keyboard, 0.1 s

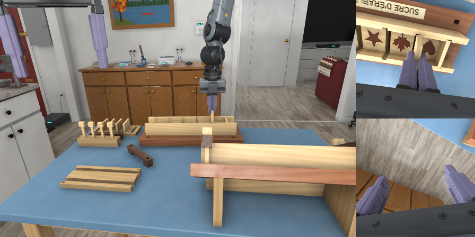R -163 37 324, 0 100 0, 89 0 46, 94. L 121 300 832, 0 100 -1, 100 0 -9, 7. Base. Camera 1263, -2 37 93, 100 5 0

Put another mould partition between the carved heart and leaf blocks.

L> f2 x7
